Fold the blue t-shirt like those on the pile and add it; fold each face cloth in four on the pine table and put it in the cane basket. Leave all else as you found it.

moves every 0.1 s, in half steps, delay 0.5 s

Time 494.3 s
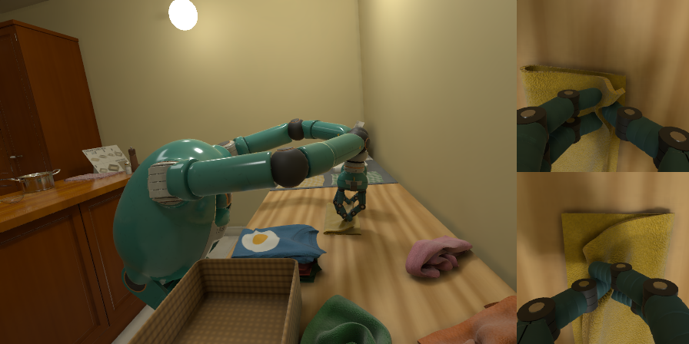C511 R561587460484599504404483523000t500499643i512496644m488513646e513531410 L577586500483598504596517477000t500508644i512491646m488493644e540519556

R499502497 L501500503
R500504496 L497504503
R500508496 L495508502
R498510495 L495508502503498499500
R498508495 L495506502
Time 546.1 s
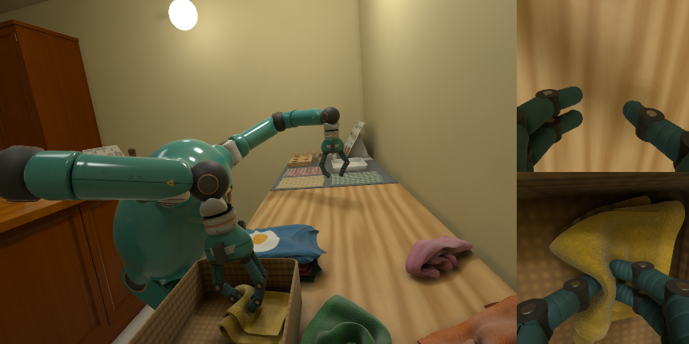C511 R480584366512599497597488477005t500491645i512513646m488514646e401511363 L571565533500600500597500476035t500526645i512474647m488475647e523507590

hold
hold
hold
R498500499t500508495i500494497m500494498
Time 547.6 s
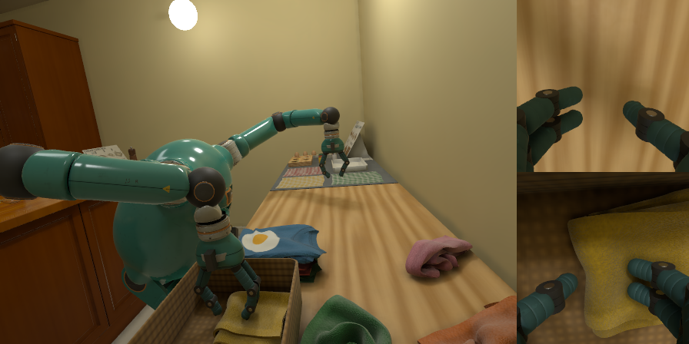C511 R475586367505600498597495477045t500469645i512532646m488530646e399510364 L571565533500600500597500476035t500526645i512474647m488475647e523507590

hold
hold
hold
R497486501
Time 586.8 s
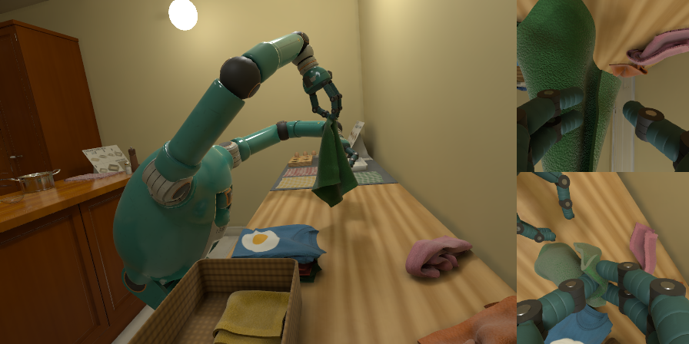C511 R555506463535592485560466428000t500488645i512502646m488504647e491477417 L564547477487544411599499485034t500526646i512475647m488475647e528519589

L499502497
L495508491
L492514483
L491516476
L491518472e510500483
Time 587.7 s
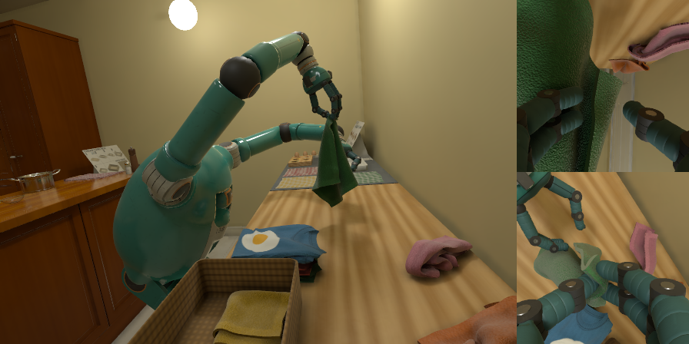C511 R555506463535592485560466428000t500488645i512502646m488504647e491477417 L563549471487542410599500485034t500526646i512475647m488475647e530521586

L503508484
L504506486
hold
hold
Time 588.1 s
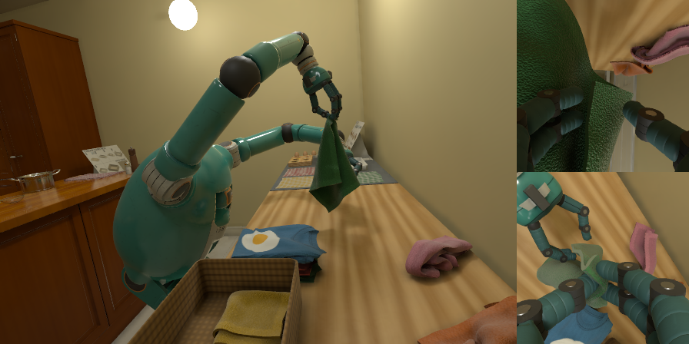C511 R555506463535593485560466428000t500488645i512502646m488504647e491477416 L562553464486542410599500485034t500526646i512475647m488475647e533521581

hold
hold
hold
hold
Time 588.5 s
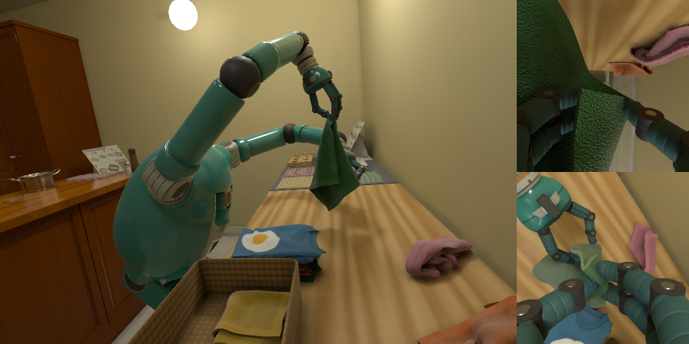C511 R555506463535593485560466428000t500488645i512502646m488504647e491477416 L562555461487542410599499485034t500526646i512475647m488475647e534522579

Lt500498500i500502500m500502500
Lt500495500i500505500m500505500
hold
Lt500495500i500505500m500505500
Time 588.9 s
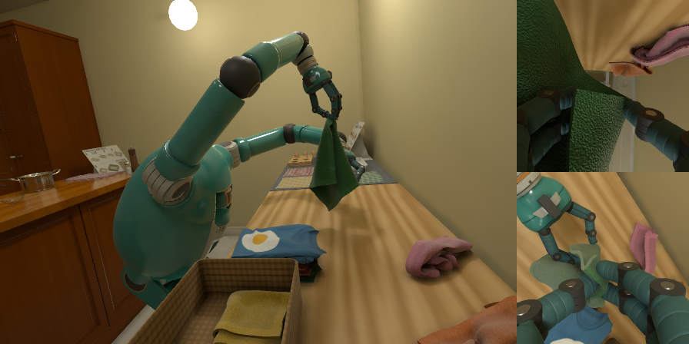C511 R555506463535592485560466428000t500488645i512502646m488504647e491477416 L563554461487542410599499485034t500526646i512475647m488475647e534522579

Lt500495500i500505500m500505500
Lt500495500i500505500m500505500
Lt500495500i500505500m500505500
Lt500495500i500505500m500505500
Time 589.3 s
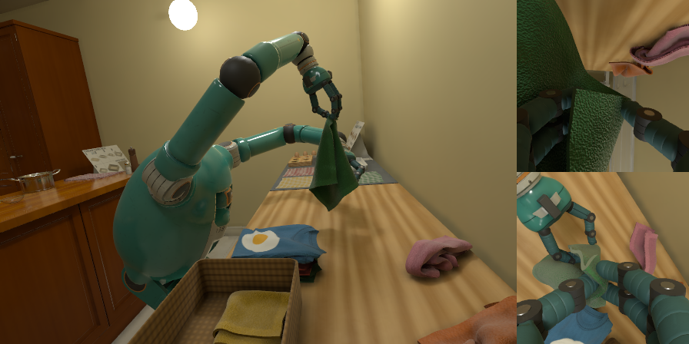C511 R555506463535592485560466428000t500488645i512502646m488504647e491477416 L562554461487542410599499485025t500522645i512479647m488479647e534522579

Lt500495500i500505500m500505500
Lt500495500i500505500m500505500
Lt500495500i500505500m500505500
Lt500495500i500505500m500505500
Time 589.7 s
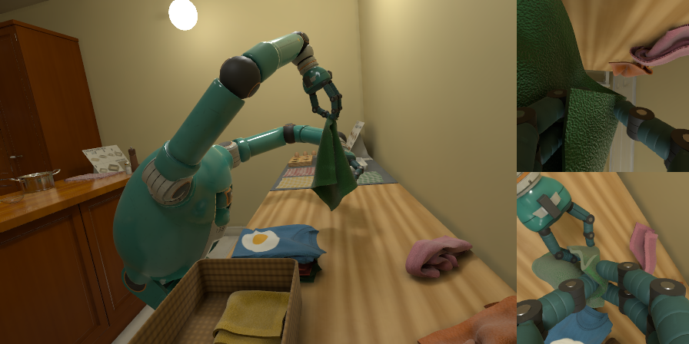C511 R555506463535593485560466428000t500488645i512502646m488504647e491477416 L563554461487542410599499485016t500517645i512484647m488484647e534522579

Lt500495500i500506500m500505500
Lt500495500i500506500m500505500
Lt500494499i500506499m500506499
Lt500498499i500508499m500507499
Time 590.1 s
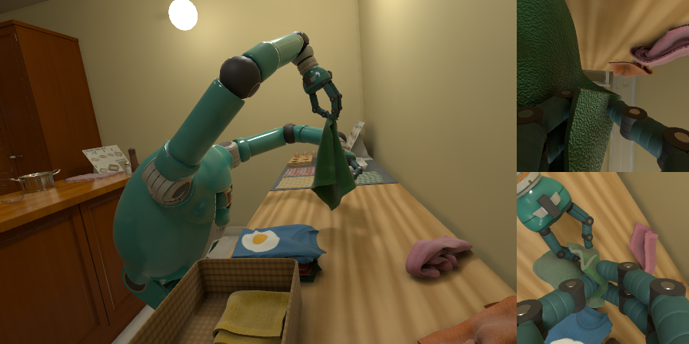C511 R555506463535593485560466428000t500488645i512502646m488504647e491477416 L563554461487542410599499485004t500511646i512490647m488490647e534522579

Lt500495498i500505498m500504498
Lt500489495i500510496m500508496
Lt500482492i500514493m500512494
Lt500480490i500516492m500515493
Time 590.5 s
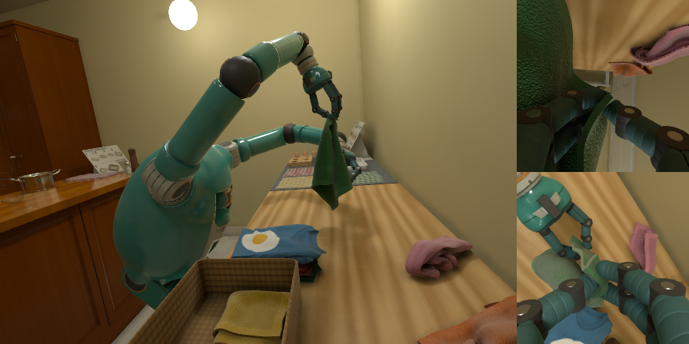C511 R555506463535593485560466428000t500488645i512502646m488504647e491477416 L563554461487542410599499485000t500509647i512493648m488493648e534522579

hold
hold
hold
hold
hold
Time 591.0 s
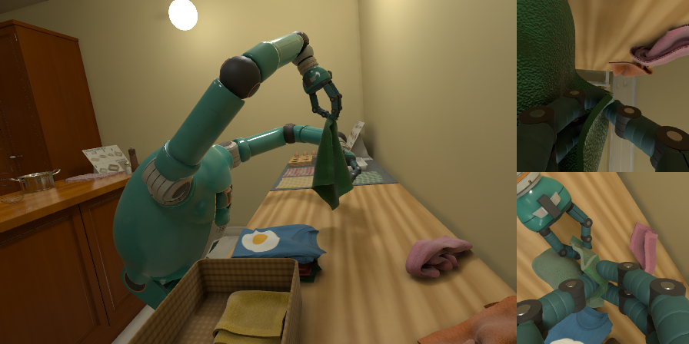C511 R555506463535593485560466428000t500488645i512502646m488504647e491477416 L563554461487542410599499485000t500508646i512494648m488494647e534522579

hold
hold
hold
hold
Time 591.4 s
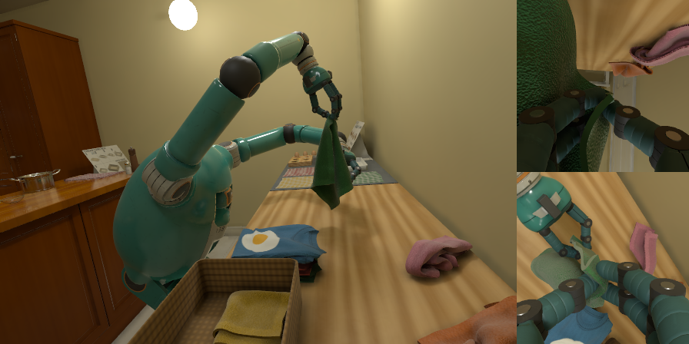C511 R555506463535592485560466428000t500488645i512502646m488504647e491477416 L563554461487542410599499485000t500508646i512494648m488495647e534522579

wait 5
R501496498503496497500 L505494513505498498500
R501492498506490496500 L507488527511498494500
R502488496509486495500 L508484536515498491500
R504488495511486494500 L508482541518498490500
R504490495512486492500 L511478544520498489500
R505492494512484492500 L514474548522498490500
R506494492512480492500e505526460 L515470550523496488500
R508498493515478491500 L516468551526496485500
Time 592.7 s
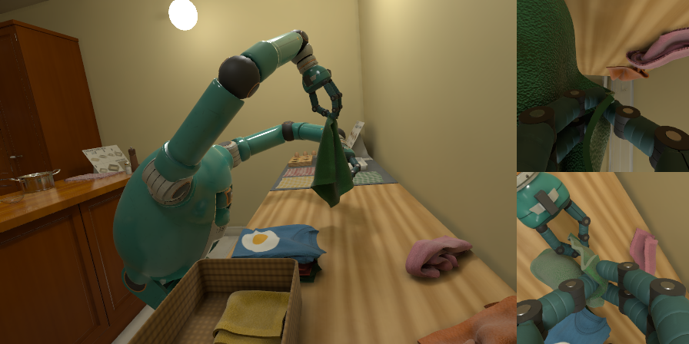C511 R555504463538592491564467430000t500488645i512502646m488504647e491477413 L564552467490549413599497486000t500508646i512494648m488495647e532517581

R511502490518478490500 L517464554531496485500
R512506488518476490500 L519456555532496483500
R513510486519472491500 L518454552532496482500e480454495
R513516486520472489500 L520460548534496482500e483454488
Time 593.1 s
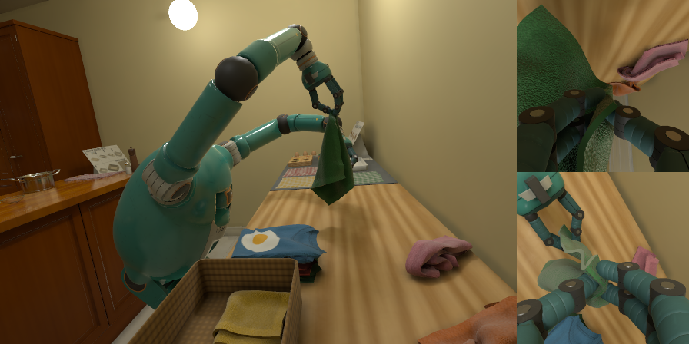C511 R557502462544589508572470437000t500488645i512503646m488504647e490481405 L567546479498565424599489488000t500507646i512494648m488495647e527509585

R516526483519474487500 L521466542534496482500
R519538482518474488500 L520474533534496482500
R521552483520474489500 L520482524534496482500e505484474
R523560484518476488500 L520486520532496483500e510492472
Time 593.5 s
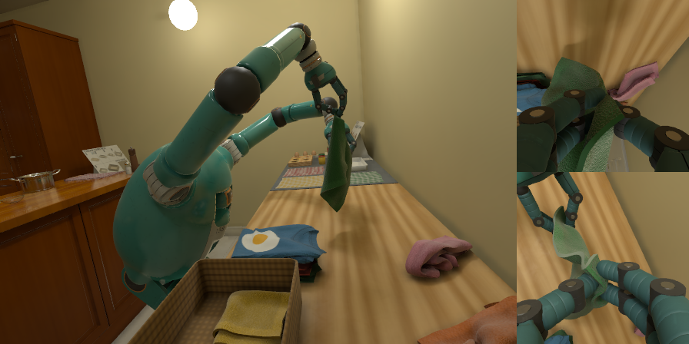C511 R559504460547584526580472446000t500488645i512503646m488503647e490488394 L571538490507579439597481488000t500507646i512494648m488495647e522499586

R520560485516478490500 L517490512529496484500e510494472
R517556486515478491500 L511490505526496485500e509490471
R514550489514480493500 L508494501523496488500e509492471
R513548491511484494500 L507494499520498489500e510496474
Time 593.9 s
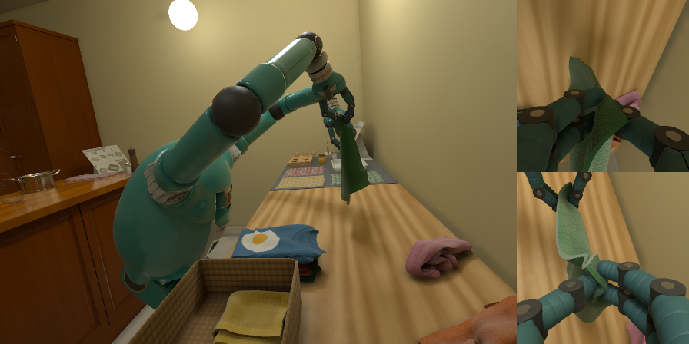C511 R563512457547575547587472459000t500488645i512503646m488503647e489500382 L575532498520590461595472485000t500507646i512494648m488495647e521493581

R512544492509486495500 L505498498518498490500
R510534493509488495500 L503498497514498493500
R503520497 L501500498509500495500
L500500500
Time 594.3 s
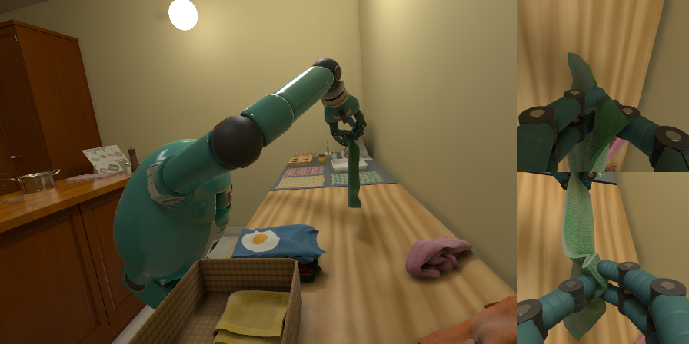C511 R567524455542565563591470470000t500488645i512503646m488503647e488513375 L579530501531593481592466481000t500507646i512494648m488495647e523491575

R499500502
hold
hold
hold
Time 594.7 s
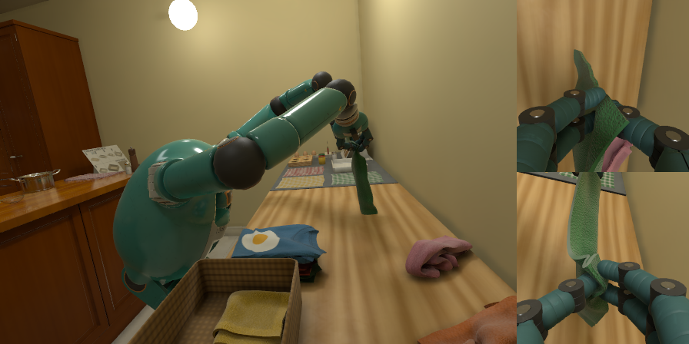C511 R569531453539560570592469476000t500488645i512503646m488503647e488520373 L580530500536593491590463479000t500507646i512494648m488495647e524490571

hold
hold
hold
hold
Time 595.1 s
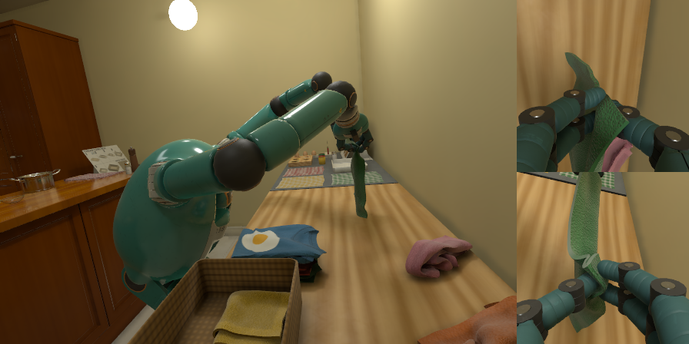C511 R569531454539560570592469476000t500488645i512503646m488503647e488520373 L580530501536593491590463478000t500507646i512494648m488495647e524490571

hold
hold
hold
hold
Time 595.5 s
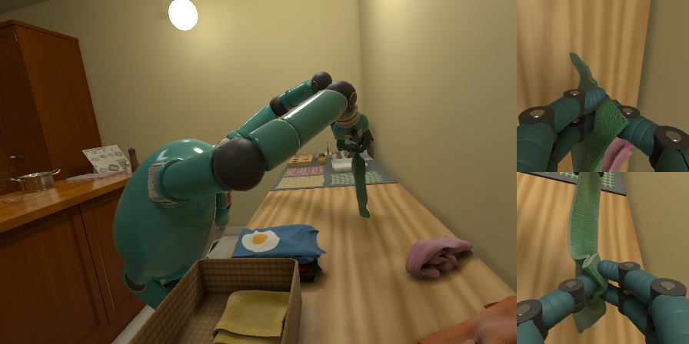C511 R569531454539560570592469476000t500488645i512503646m488503647e488520373 L580530501536593491590463478000t500507646i512494648m488495647e524490571

hold
hold
hold
hold
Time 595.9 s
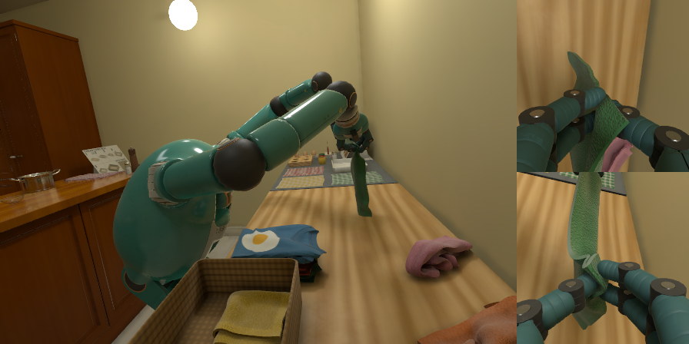C511 R568531454539560570592469476000t500488645i512503646m488503647e488520373 L580530501536593491590463478000t500507646i512494648m488495647e524490571

hold
hold
hold
hold
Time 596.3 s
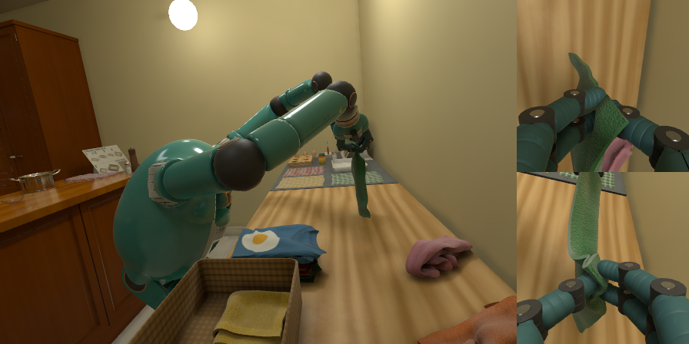C511 R568531454539560570592469476000t500488645i512503646m488503647e488520373 L580530501536593491590463478000t500507646i512494648m488495647e524490571

hold
hold
hold
hold
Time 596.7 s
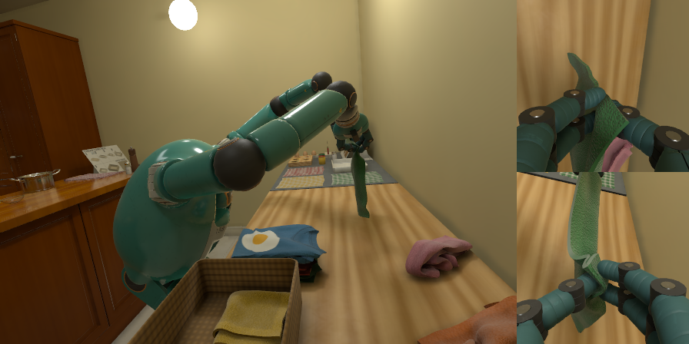C511 R568531454539560570592469476000t500488645i512503646m488503647e488520373 L580530501536593491590463478000t500507646i512494648m488495647e524490571

hold
hold
hold
hold
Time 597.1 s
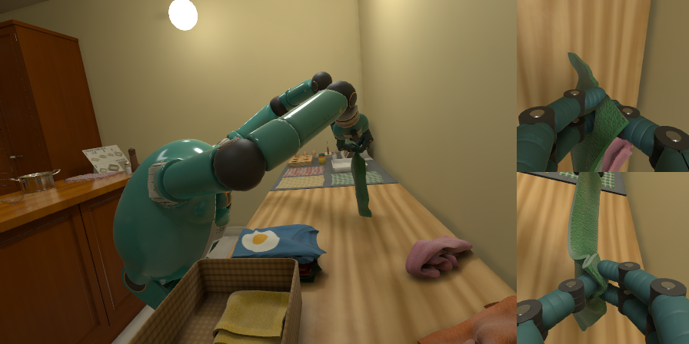C511 R568531454539560570592469476000t500488645i512503646m488503647e488520373 L580530501536593491590463478000t500507646i512494648m488495647e524490571

hold
hold
hold
hold
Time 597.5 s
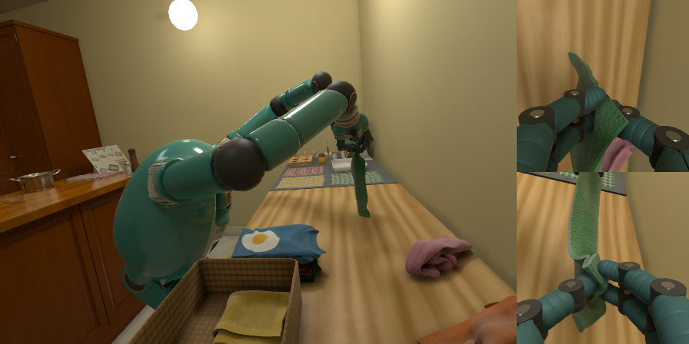C511 R568531454539560570592469476000t500488645i512503646m488503647e488520373 L580530501536593491590463478000t500507646i512494648m488495647e524490571

hold
hold
hold
hold
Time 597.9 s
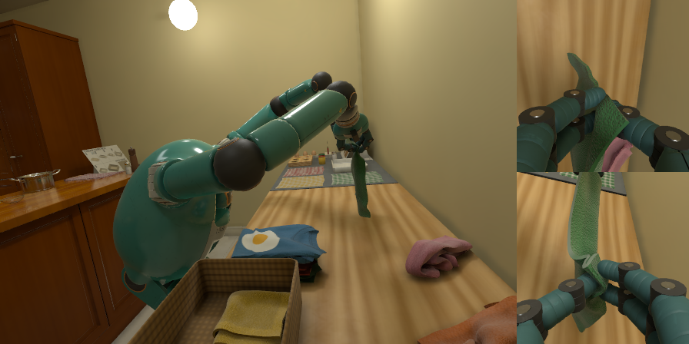C511 R568531454539560570592469476000t500488645i512503646m488503647e488520373 L580530501536593491590463478000t500507646i512494648m488495647e524490571

R507514499499498497500 L507516499
R512530497 L512530497499500497500
R512538497499498497500 L511540496498500495500
R507540499497498497500e496514494 L505542498499500493500
R500544500496496494500e495510491 L499544502
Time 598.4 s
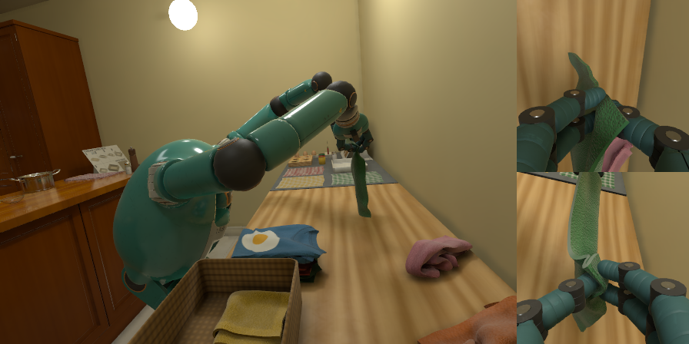C511 R568531454539560570592469476000t500488645i512503646m488503647e488520373 L580530501536593491590463478000t500507646i512494648m488495647e524490571

R493546501496496494500e492516490 L492546503499500497500e501506507
R478548505495494491500e485520485 L475548506e497510521
R462548507493490490500e477518479 L460546511e497514527
R454548510494490493500e473516477 L453546512
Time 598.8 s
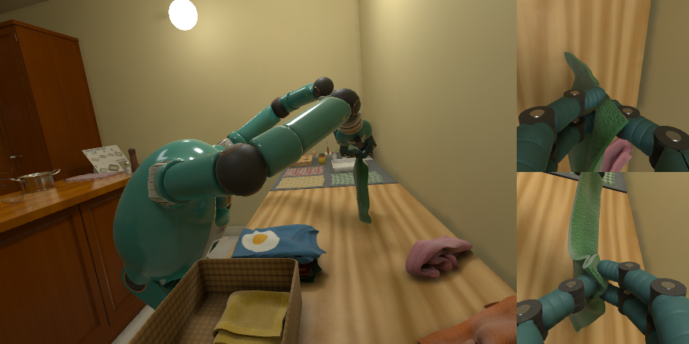C511 R571538453539560570592467477000t500488645i512503646m488503647e489524372 L582537500539592490589460479000t500507646i512494648m488495647e526493572

R453546512494492495500 L451544511501500503500
R451546511493492497500 L450546513502500505500
R451546511494492499500 L449544512
R450544513494492499500 L448542514500500504500
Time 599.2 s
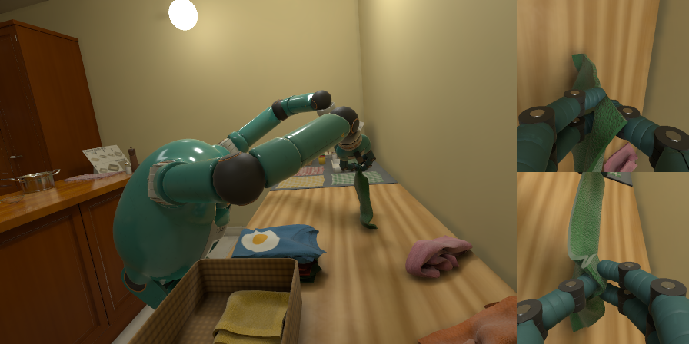C511 R566549454539561569590460484000t500488645i512503646m488503647e485527369 L577548501541591490588458479000t500507646i512494648m488495647e525495577

R449542512494492499500 L448540514501500507500
R449538512493492501500 L450538513501500507500
R451538511495494502500 L450536513503500508500e496502509
R456534511497496503500 L453532512503500508500e497500507
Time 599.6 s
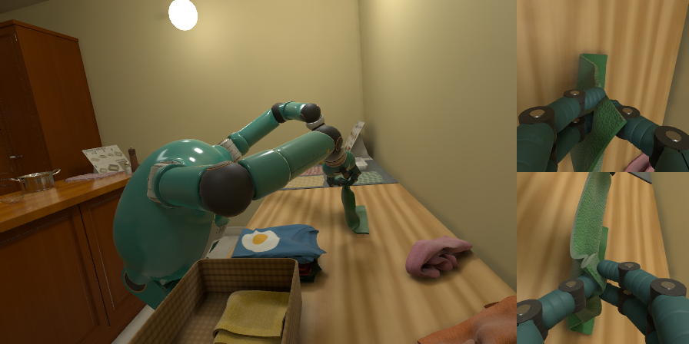C511 R555560457537563569590457491000t500488645i512503646m488503647e480530365 L566558504539592491589460479000t500507646i512494648m488495647e524498581

R456530511496496505500 L456528511502500510500e498502505
R458526510494496504500 L460526511502500510500
R463524510495496502500 L463524510501500507500
R468520508497496503500e495492498 L465520509502500505500
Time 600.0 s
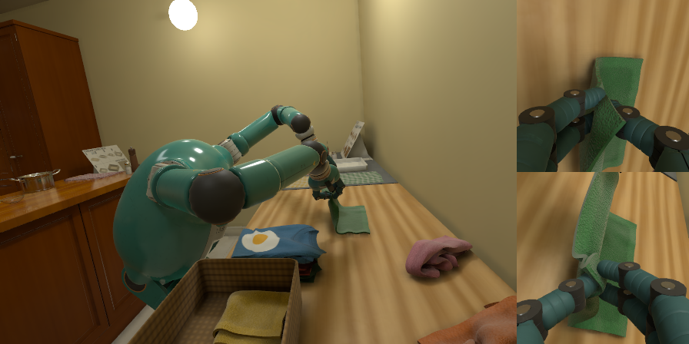C511 R545567459533565568590456498000t500488645i512503646m488503647e477531362 L556566506535593491591464478000t500507646i512494648m488495647e523500584

R473516506e497494501 L473514507502500505500
R485510504 L485508504
L495504502
R500498500498500499500
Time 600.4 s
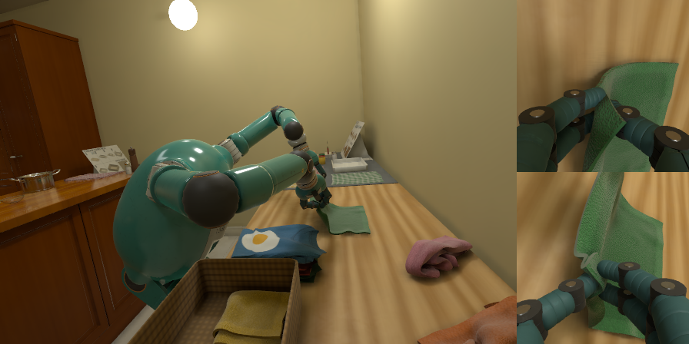C511 R535574461530568566591459501000t500488645i512503646m488503647e475531361 L546572509529595493593470478000t500507646i512494648m488495647e523501586

hold
hold
R510496498503506508500 L510496498501500503500
R518492495504512515500 L519492497500500504500
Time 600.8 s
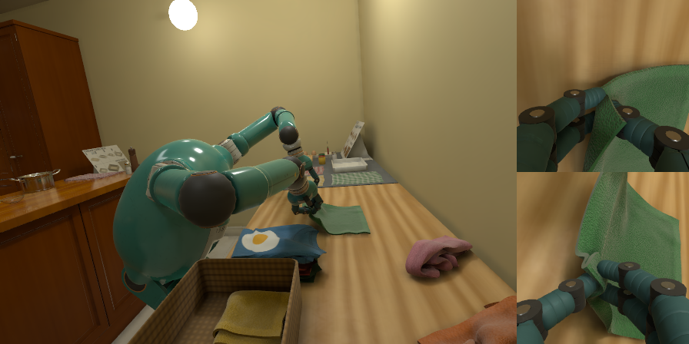C511 R530577463528569566591460503000t500488645i512503646m488503647e474531361 L541575510527596494594473478000t500507646i512494648m488495647e523501586

R522492495505516518500 L521492496500500504500
R523492497507518519500 L523492497500500504500
R524492495506518520500 L524494495502500505500
R525494494506518520500 L524496495502500505500
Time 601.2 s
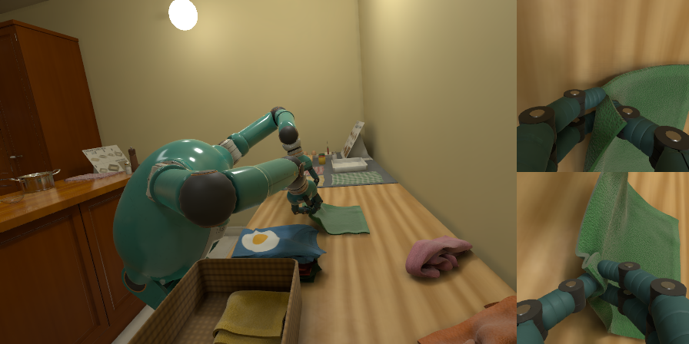C511 R531577463528570566592460503000t500488645i512503646m488503647e475531361 L541575510526596494594473478000t500507646i512494648m488495647e523501586

R525498494507520523500 L524498495501500507500
R525500494505522524500 L524498495501500507500
R527500494503524523500 L525500494501500507500
R528500495505524524500 L527502494503500508500
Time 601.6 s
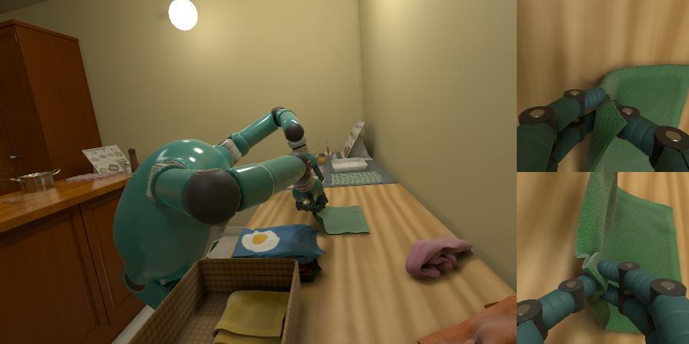C511 R536575461526571565596476488000t500488645i512503646m488503647e477530363 L547573509522597495595477477000t500507646i512494648m488495647e524501585

R529502493505524524500 L527504494503500508500e510500483
R527504493504524526500 L527504493502500510500e509496480
R529504493504526526500 L527502493502500510500e512502479
R529504493502526525500 L527504494502500510500
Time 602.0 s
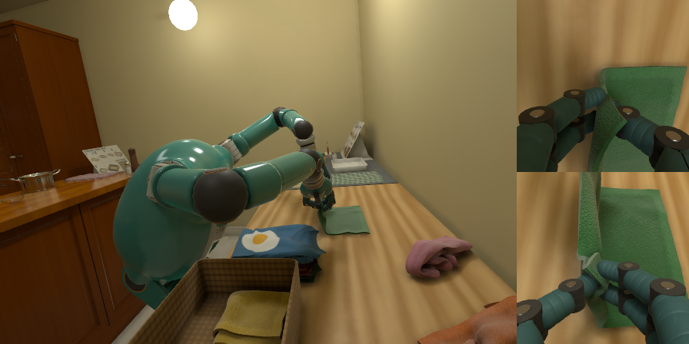C511 R541574460525573564596491473000t500488645i512503646m488503647e481530365 L552573508517598495596482477000t500507646i512494648m488495647e526502582

R528506495500526524500 L528508495502500510500
R527510494500528524500 L528510495502500510500
R527512493500528524500 L527512493503500508500
R527514493500526524500 L527516493503500508500
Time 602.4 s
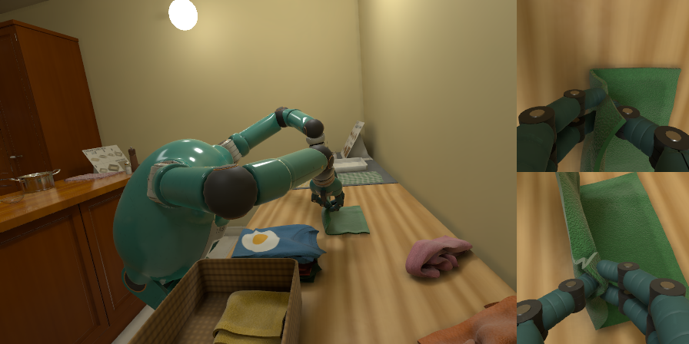C511 R547575459522575562589510456000t500488645i512502646m488503647e485530368 L557574507510599497597490477000t500507646i512494648m488495647e529503578

R527516494499526522500e521494521 L527516494502500510500
R526514496499526522500e520494520 L524516495502500510500
R524514495499526522500e518494519 L521518496501500507500
R520516496497526521500 L518518495501500507500
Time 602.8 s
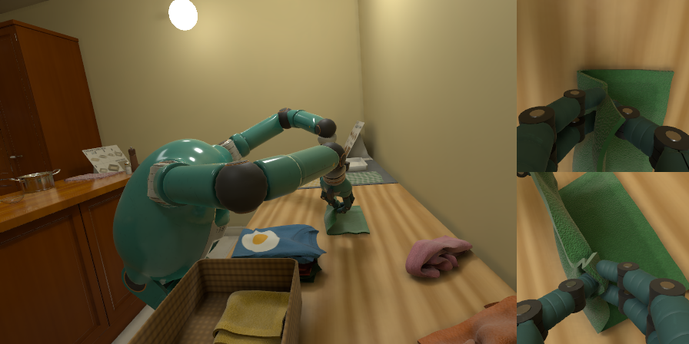C511 R554577457520579558574526439000t500488645i512502646m488503647e489529372 L563575506502600499597497477000t500507646i512494648m488495647e532505572

R520516496496524518500 L518518495501500507500
R519516497496522518500 L517516497502500505500
R514514498498522519500 L512518497502500505500
R514514498499522517500 L512518497502500505500
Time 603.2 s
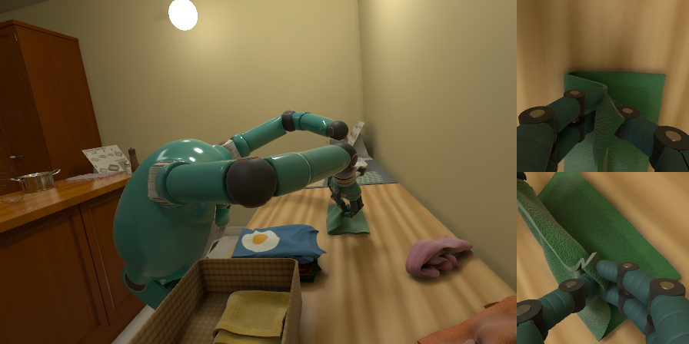C511 R560580456517582554555537425000t500488645i512502646m488503647e494529377 L569579504495600501597505477000t500507646i512494648m488495647e535509567

R512516497497520516500 L512516497502500505500
R510514498498516514500 L510516498500500504500
R507508499499510508500 L505510498
hold
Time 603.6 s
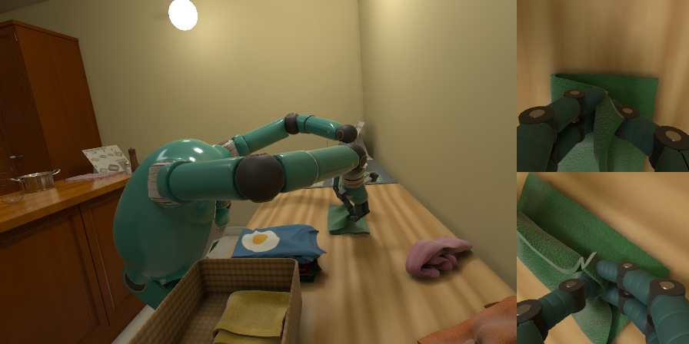C511 R564584455514586549535542416000t500488645i512502646m488503647e498528381 L572583503490599502597510477000t500507646i512494648m488495647e537512563

hold
hold
hold
R501502498499504502500 L501502503
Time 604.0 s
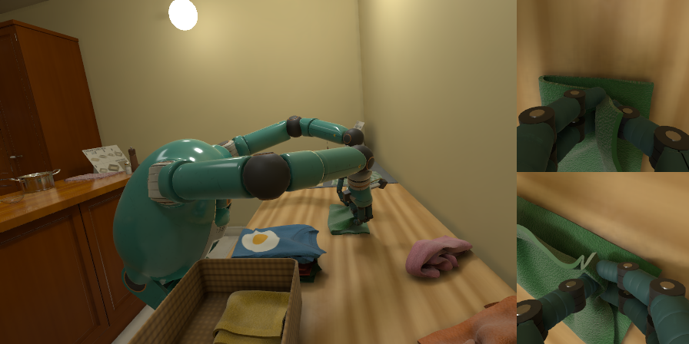C511 R566587454510588546518544412000t500488645i512502646m488503647e500529384 L574587503486599503596514477000t500507646i512494648m488495647e538515560

R500502496496508505500 L501504503
R501504494495510506500 L501506503502498501500
R501504492495512506500 L501506503
R501506492495510506500 L502506501
R501504494496508505500 L502504501
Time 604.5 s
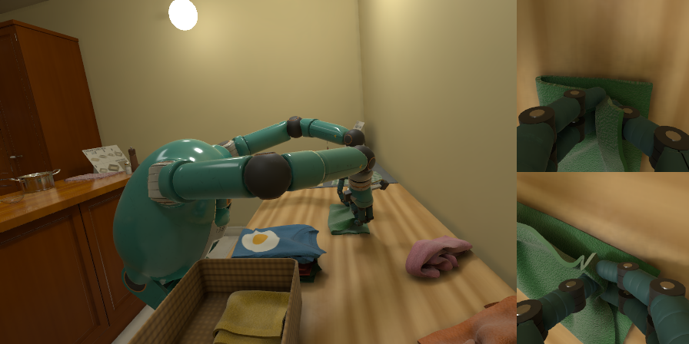C511 R566587454511589545516543411000t500488645i512502646m488503647e500529384 L575586503486599503596514477000t500507646i512494648m488495647e538515560

hold
L499502502
hold
hold
